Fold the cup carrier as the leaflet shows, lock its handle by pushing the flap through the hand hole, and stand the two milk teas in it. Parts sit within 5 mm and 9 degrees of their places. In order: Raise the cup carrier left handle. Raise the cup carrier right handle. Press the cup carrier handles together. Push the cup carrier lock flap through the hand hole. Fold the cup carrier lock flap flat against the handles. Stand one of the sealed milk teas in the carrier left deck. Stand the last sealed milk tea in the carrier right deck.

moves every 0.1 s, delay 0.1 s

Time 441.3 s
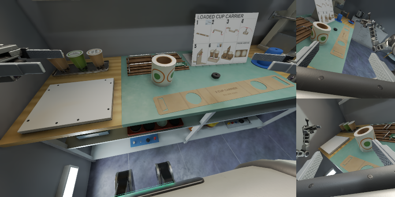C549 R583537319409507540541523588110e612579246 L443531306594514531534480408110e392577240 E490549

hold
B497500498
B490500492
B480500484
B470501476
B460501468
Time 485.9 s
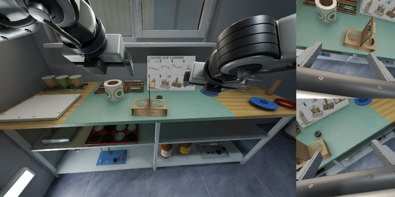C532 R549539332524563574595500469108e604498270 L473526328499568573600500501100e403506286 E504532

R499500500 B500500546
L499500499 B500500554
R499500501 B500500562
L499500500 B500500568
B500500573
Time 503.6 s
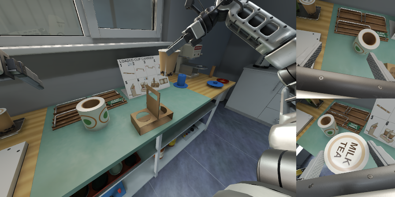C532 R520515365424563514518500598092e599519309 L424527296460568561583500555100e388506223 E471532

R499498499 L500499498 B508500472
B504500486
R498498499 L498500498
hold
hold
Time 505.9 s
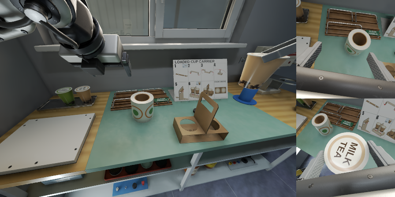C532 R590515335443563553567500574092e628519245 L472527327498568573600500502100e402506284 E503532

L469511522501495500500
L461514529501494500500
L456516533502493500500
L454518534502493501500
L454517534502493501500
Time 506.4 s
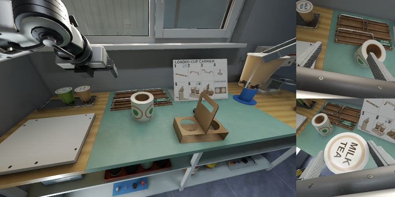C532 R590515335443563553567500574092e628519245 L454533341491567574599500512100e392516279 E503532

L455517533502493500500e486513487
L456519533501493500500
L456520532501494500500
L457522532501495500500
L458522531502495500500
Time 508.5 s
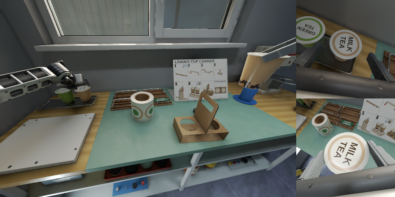C532 R590515335443563553567500574092e628519245 L391568391471563572593500537100e390533281 E503532

L494517518
L495513515
L496510512500500500497
L497506508
L498503504
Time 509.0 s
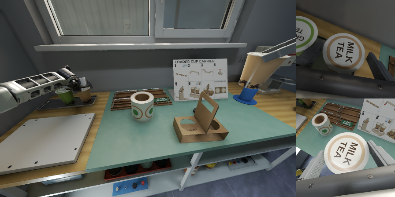C532 R590515335443563553568500574092e628519245 L389576399471563572593500537099e397537288 E503532

L499501501
hold
L500500500500500500497
hold
L500500500500500500497
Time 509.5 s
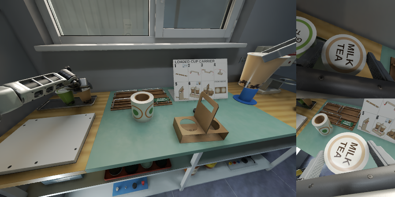C532 R590515335443563553567500574092e628519245 L388577401471563572593500537094e398538289 E503532

hold
L500500500500500500497
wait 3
R499505500500498500500 L500496500
R497512500500496500500 L501491499
R495523500500493500500 L502480497501501500500
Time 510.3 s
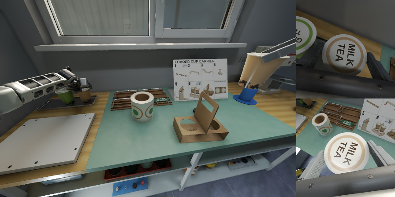C532 R590515335443563552567500574092e628519245 L388577401471563572593500537092e398538289 E503532

R493532500500490500500 L504471493
R490541500500488500500 L510468487501504500500
R488546500500488500500 L518471481500509500500
R487548500500489500500 L527479474500514500500
R486547499500491501500e501508501 L536488469500518500500
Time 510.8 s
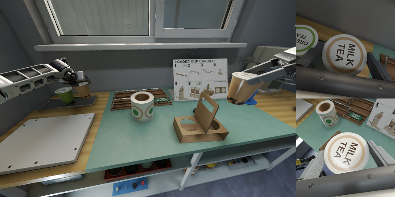C532 R585535335434563540552500585092e629525246 L393564395476563574595500531092e393533283 E503532

R484544499500492501500 L542494465500521500500
R483538499501493500500 L545496463500523500500e480498471
R482530500500495499500 L546497462501524500500
R483520499 L546498462501524500500
R487511499500499500500 L545499461500524500500
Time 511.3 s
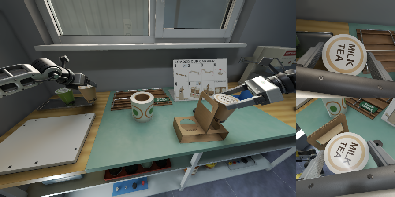C532 R576558335429563531539500592092e629529248 L415561377506563578600500492092e382532269 E503532

R493504499 L545498460500524500500
R496501499 L546497460500524500500
L546497460500523500500
L546498460500523500500
R501498500 L545498459500524500500
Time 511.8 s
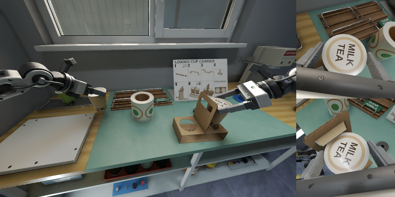C532 R572561335429563530538500592092e629529248 L440560356538563568587501451092e377534260 E503532

L545498460500523499500e500496498
L545498462500522499500e502496504
L547498468500518500500
L549499475500513500500
L552499484500508499500
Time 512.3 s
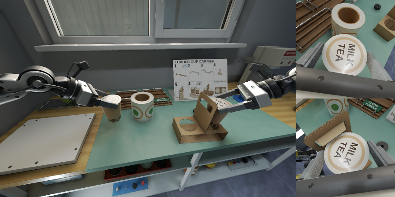C532 R572561335429563530538500592092e629529249 L464560336561563548561501421092e378533262 E503532

L554500491
L555501494500501500500
L555500495e533489540
L554500496
L554500497
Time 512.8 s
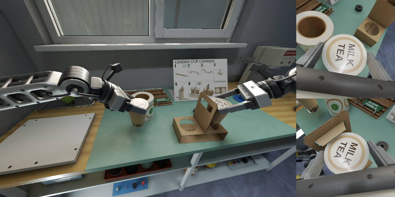C532 R572561335429563530538500592092e629529248 L494560331565563543555500416092e391529282 E503532

L554500497
L555500496e548496530
L555500496e552497526
L553500497e552498521
L550500500e550500516
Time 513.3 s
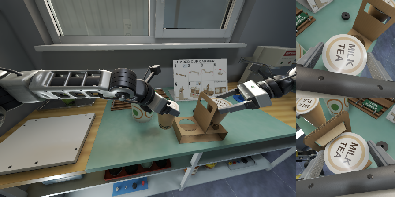C532 R572561335429563530538500592092e629529248 L521561330565563542555500416092e417527300 E503532

L546500503e546499511
L538500506e537498506
L528499508
L517498508
L508498507
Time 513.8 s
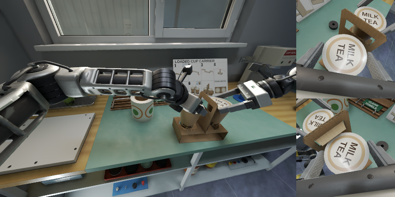C532 R572561335429563530538500592092e628529248 L546562331565564542555500416092e439526306 E503532

L503499504
hold
hold
hold
hold
R498500499 L496500498
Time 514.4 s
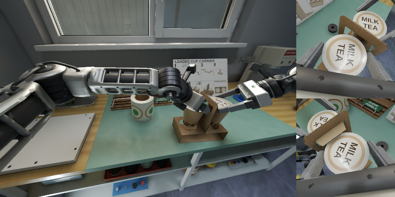C532 R572561335429563530538500592092e629529248 L550561333565563543555500416092e442526306 E503532

R496502499 L494501497
R497506499 L495505498
R499510499 L498510499
R500516499 L500516499
R500521500 L500520500
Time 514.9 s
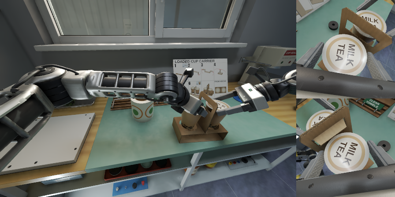C532 R571564335429563530539500592092e629530248 L548565333564563543555500416092e440528306 E503532

R500522499 L500521500
R500519500 L500518500
R500515499 L500514499
R501512500e500500500 L499512499
R501509499e500498500 L499509499
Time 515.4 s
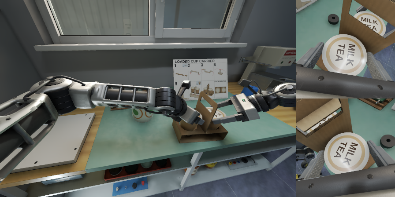C532 R571575335429563530538500592092e629533249 L548575333565563543555500416092e441535306 E503532

R500505500 L500505500
L500502500
R500501500
hold
hold
R500499500 L500499500
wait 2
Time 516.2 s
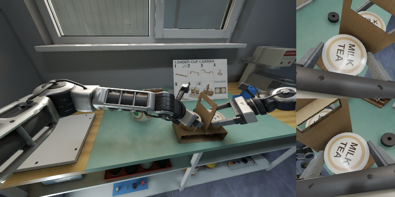C532 R572578335428563530538500592092e629533249 L548578333565563543555500416092e440537307 E503532

hold
R500499500
hold
hold
hold
R500500500500500500512 L500500500500500500512
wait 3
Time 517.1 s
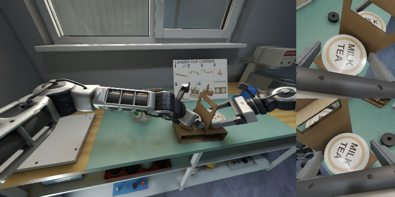C532 R571578335428563530538500592104e629533249 L548578333565563543555500416104e441537307 E503532

R501500499 L499500499
R503498498 L497498498
R506495497 L493495496
R512489494 L488489492
R519483491 L482483488
R525476489 L477476485
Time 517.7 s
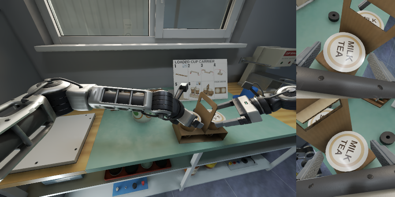C532 R574576334429563530538500592104e629533247 L545575331565563543555500416104e438536306 E503532

R528471488 L475471484
R527469488 L476470485500500500500e476479493
R523472490 L479472486
R516479493 L485479490500500500500
R510487496 L491487494
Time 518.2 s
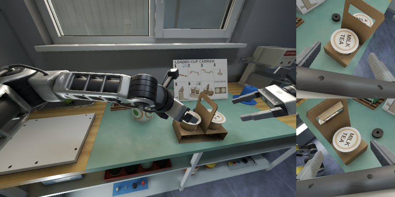C532 R588561328428563530538500592104e631533239 L533561322565563543555500416104e425527303 E503532

L496494498
R501499500
hold
hold
hold
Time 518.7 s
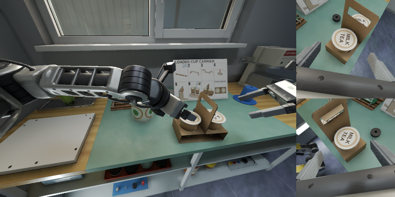C532 R591557327428563530538500592104e631532239 L530557321565563543555500417104e423525302 E503532

hold
hold
hold
hold
hold
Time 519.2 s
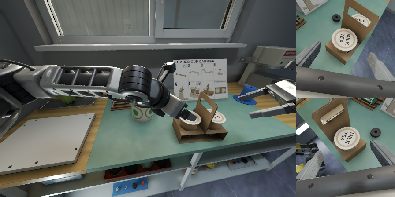C532 R591557327428563530538500592104e631532239 L530557321565563543555500416104e423525302 E503532

done
